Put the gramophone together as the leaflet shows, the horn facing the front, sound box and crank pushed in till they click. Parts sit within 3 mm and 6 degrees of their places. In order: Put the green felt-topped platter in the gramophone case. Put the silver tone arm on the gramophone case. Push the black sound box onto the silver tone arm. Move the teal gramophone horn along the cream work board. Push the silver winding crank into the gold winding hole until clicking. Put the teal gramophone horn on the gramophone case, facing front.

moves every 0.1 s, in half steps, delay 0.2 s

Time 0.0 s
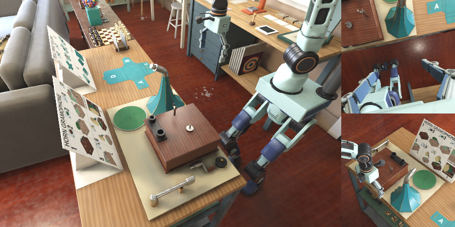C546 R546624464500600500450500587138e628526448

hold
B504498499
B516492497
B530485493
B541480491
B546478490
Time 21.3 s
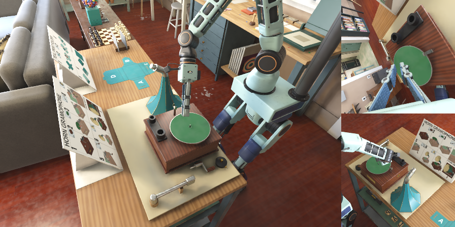C546 R514647391498578438485561578015e575532457

R470512385540484508500e429536420
R473518393535486507500e436542405
R476524397535486505500e440554388
R475532391535484505500
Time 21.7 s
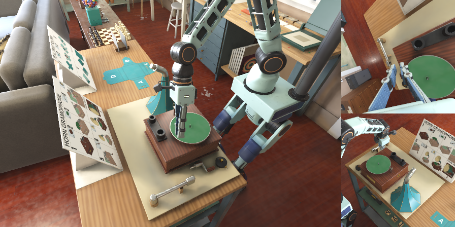C546 R508649365500594465470533589015e562537441

R475542395531486503500
R478550402525488502500
R482556422518492501500
R486560439512496502500
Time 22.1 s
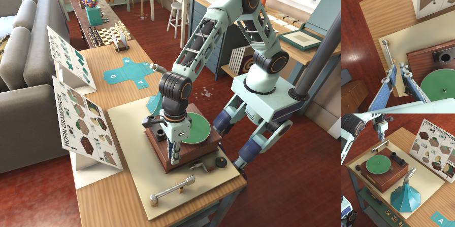C546 R502655341501599490458510590015e549553415

R490556463504498501500
R495544483
R497532494
R500524498
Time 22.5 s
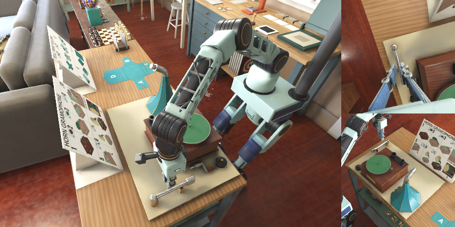C546 R500667327501600500454500589015e545570397

R500514500
R500504502500500500500
hold
R500500500
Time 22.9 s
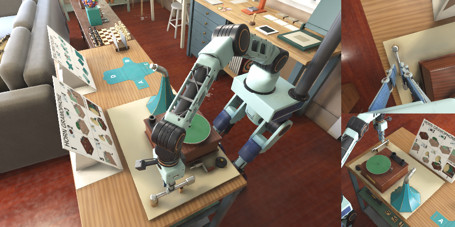C546 R499672326500600500454501589015e544573396

R500502500500500500525
R500510500
R498522500502500498500
R498536500
R498544500
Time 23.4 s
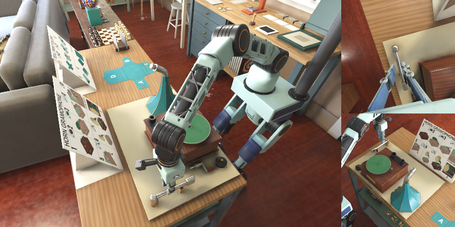C546 R499672326500600500454500589022e544573396

R500540502
R500530502
R500516500
R500506500
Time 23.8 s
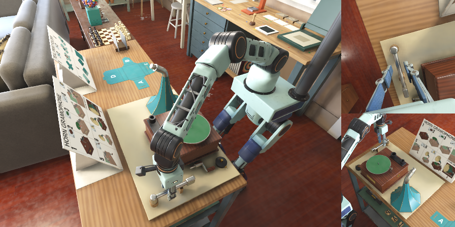C546 R499681326502600501454500589040e542578394

hold
hold
R500500500500502500460
hold
R500500500500500500500
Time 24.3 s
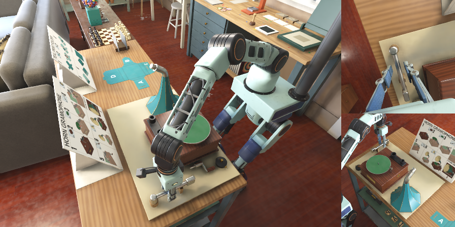C546 R499683326501600500454500589040e542579394

hold
hold
hold
R500496500
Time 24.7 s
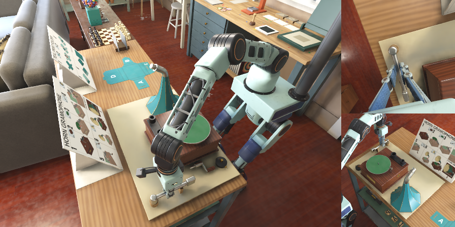C546 R499683326501600500455500589014e542579394

R500482500
R498464502
R498450502
R499442506
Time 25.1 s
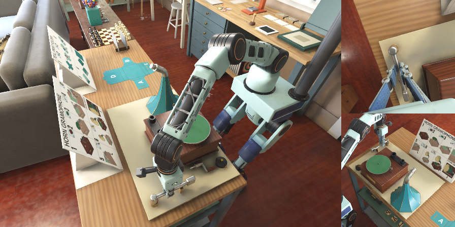C546 R499683326501600500455500589013e542578394

R497430519e504464526
R496426537
R494422564
R491420586
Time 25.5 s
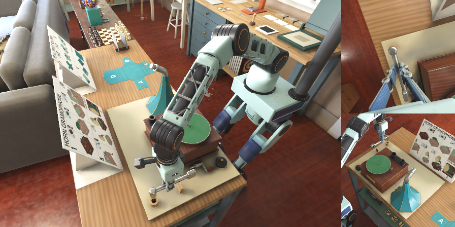C546 R498670328501600500455500589013e544572398

R490428603
R491440609
R490448615
R488454617
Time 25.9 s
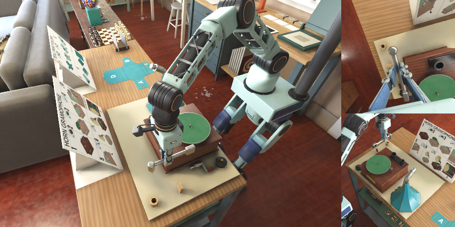C546 R497653346501600500455501589013e547556412

R489462621
R489470621
R487478626e528470564
R490486617
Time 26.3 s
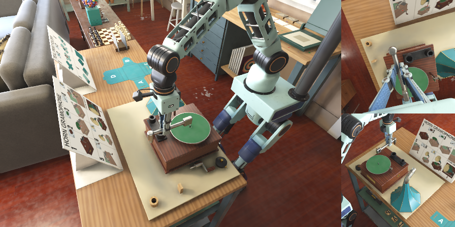C546 R495644368501600500455501589013e555544428

R490498605
R493510586
R495524558
R497530533
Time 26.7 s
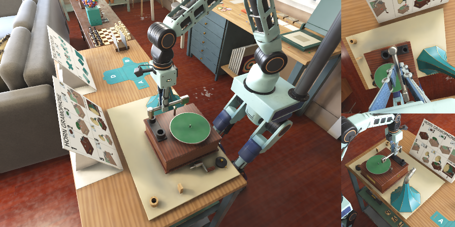C546 R493640396501600500455501589013e561538440

R498528514
R499518506
R498506500500500500500
hold
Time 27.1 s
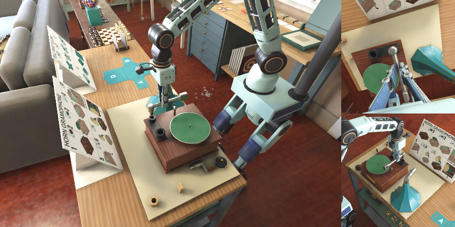C546 R492646405501600500455500589013e561538443

R500500500
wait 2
R502500500
R504510499500500498500
R504520499
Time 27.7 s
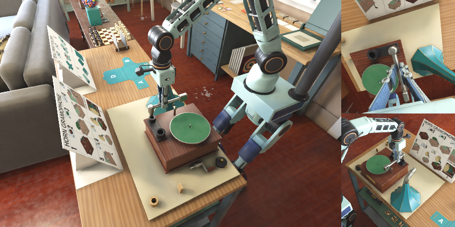C546 R492647405501600500455500589013e560538443

R502528500
R502530500
R502528500
R500522500
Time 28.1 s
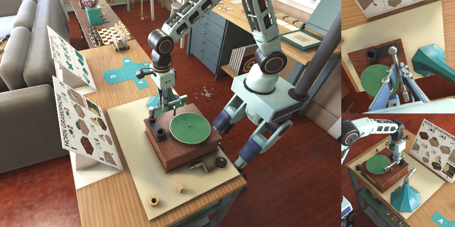C546 R492651405503600500455501589013e559539443

R500512500
hold
R502500500
hold
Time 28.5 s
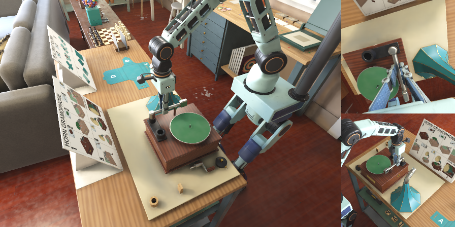C546 R492656405502600500455501589013e557541442

R500502500500500498540
R500500500500500498540
R500500500500500500540
R500500500500500500539
hold
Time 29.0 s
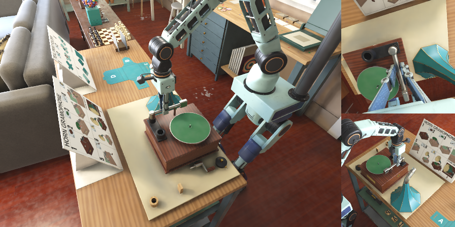C546 R493656405503600500455502589021e556541443

hold
hold
hold
R500498500
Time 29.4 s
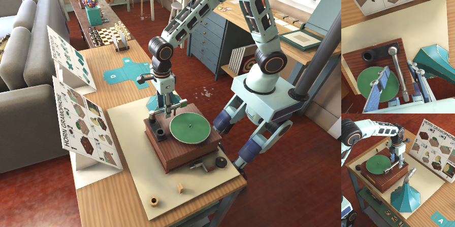C546 R493656405503600500455502589060e556541443

R500484500
R500468500
R502452500500504500500
R507442495500508500500
R525438482500518500500
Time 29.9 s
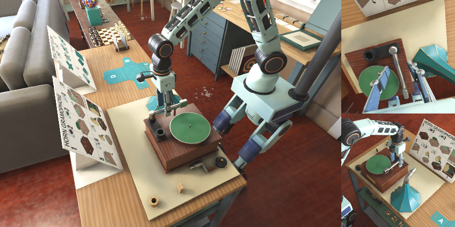C546 R493653405503600500455501589060e558540443

R550442468502528500500
R573456452502538500500
R586470444502546500500
R594486441502554500500
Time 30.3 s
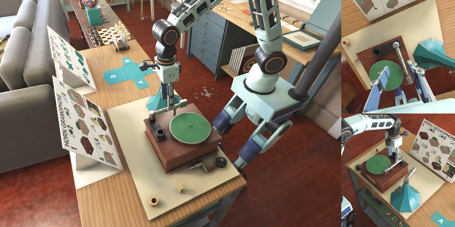C546 R498640401502600500467501594060e567535441

R596500438500560500500
R599514436500562500500
R598526438500562500500
R592538441500562498500
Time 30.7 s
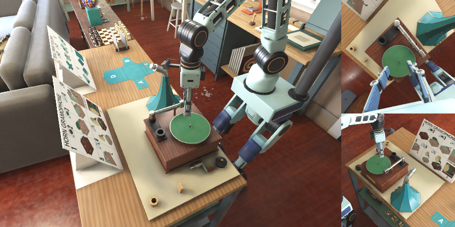C546 R518636388501600500507500600060e581530437

R590548443500560498500
R585562446500556500500
R575570450500550500500
R562576460498540500500
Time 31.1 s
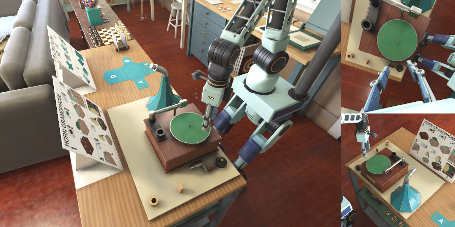C546 R539644375501600501551499586060e586529433

R548578470498532500500e466516463
R533574481498522498500
R520566487498512498500
R511552492
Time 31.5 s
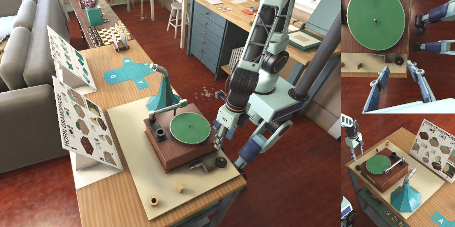C546 R553661366501600501575499566060e580532425

R506538497
R502524500
R500516500
R500508500
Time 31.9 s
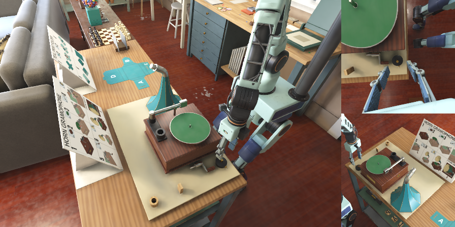C546 R556672364501600500578499562060e575536418

hold
R500500500
hold
hold
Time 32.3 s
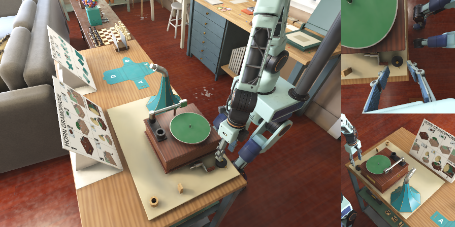C546 R556675364501600500578499562060e574537417

hold
R498514498500502500466
R498530498
R498544498500502502500
R500548498
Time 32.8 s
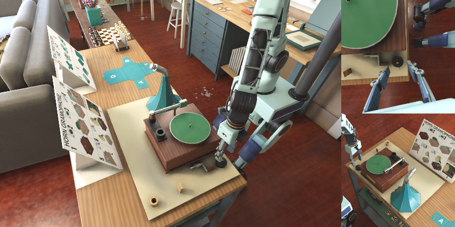C546 R556676364501600500579499562059e573537416

R500538500
R500524500
R500512500
hold
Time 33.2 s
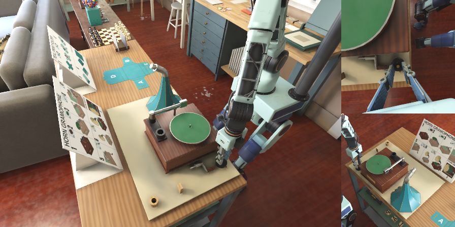C546 R556686364501600500579499561026e570542410

hold
hold
R500500500500500500474
hold
hold
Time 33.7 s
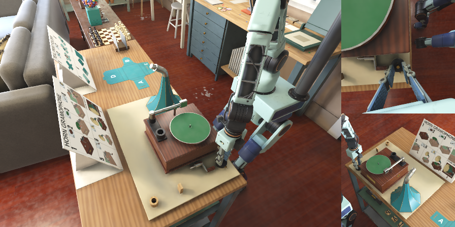C546 R556687363500600500579500561026e569542409

hold
hold
hold
R500494500500498500500
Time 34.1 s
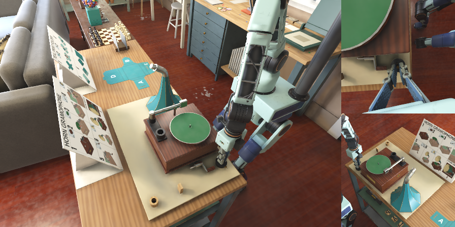C546 R556687363500600500579500561010e569542409

R500486500500494500500
R500484500500482500500
R500490500500466500500
R498494500500452500500
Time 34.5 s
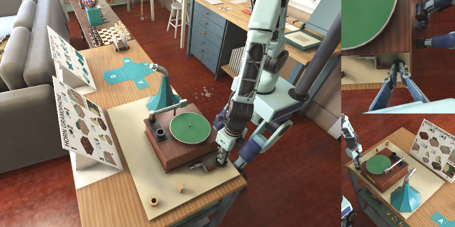C546 R556685363500600500577500564010e569542410

R498496500500440500500e478504518
R500496500498432500500
R500498500498426500500
R500498502500426500500
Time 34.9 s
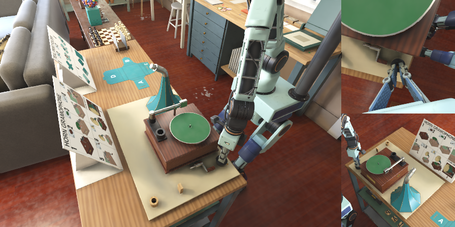C546 R555684363500600500546500589010e567541413

R500498502502426500500
R500498500500428500500
R500500500500428500500e472510517
R500502502500426500500
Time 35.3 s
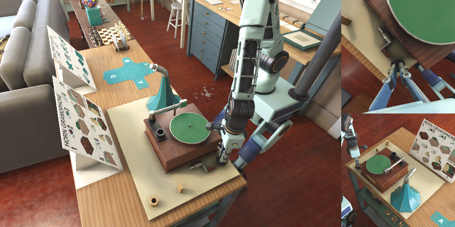C546 R556683364500600500492500600010e563542416

R500502500500426500500
R502502500500426500500
R500502500500426500500
R500502502500428500500e472514517
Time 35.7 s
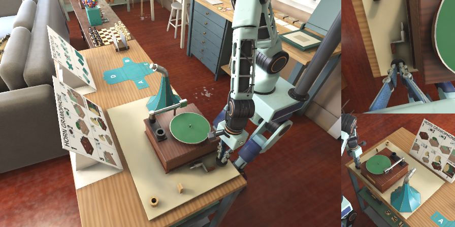C546 R556683364501600499440501580010e557545419

R500502502500430500500
R500502500498438500500
R500502500498448500500
R500504500500462500500
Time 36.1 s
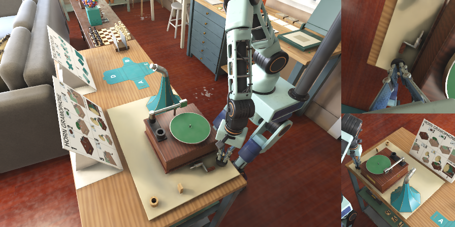C546 R556684364501600499408501538010e552548422

R500508500500476500500
R500510500500488500500
R500512500
R500510500
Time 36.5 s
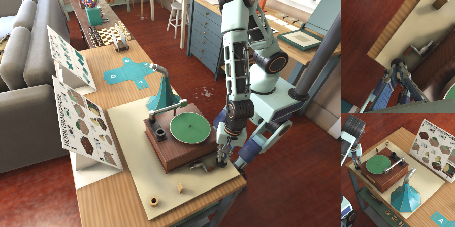C546 R556685364501600499401501514010e549550424

hold
hold
R500502500500500500520
hold
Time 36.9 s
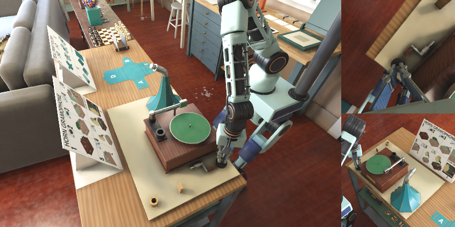C546 R556687364501600499401501513010e548551423

R502502500
hold
hold
hold
